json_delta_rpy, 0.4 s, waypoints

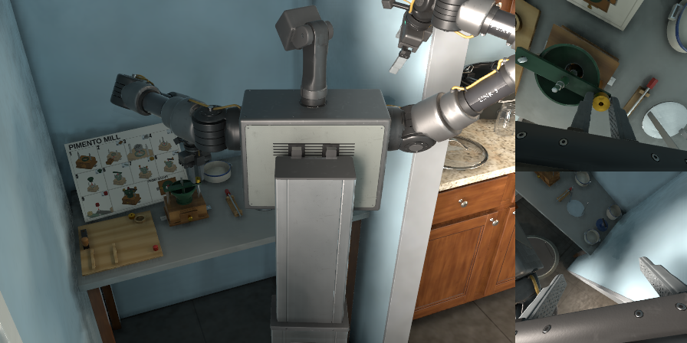R 216 -226 714, 52 20 -83, 85 -22 48, 110. L 446 399 149, 0 0 -100, 63 -77 0, 24. Base. Camera -1101 55 1201, 83 6 -55, 6 -100 -3

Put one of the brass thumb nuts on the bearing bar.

{"right": {"position": {"x": 0.7, "y": 0.8, "z": 0.0}}, "left": {"position": {"x": 0.1, "y": 0.0, "z": -1.2}, "rotation": {"roll": 0.0, "pitch": 0.0, "yaw": -51.2}, "grip": 0.00}, "base": {"forward": -0.1, "left": 0.0, "turn_left": 0.0}}
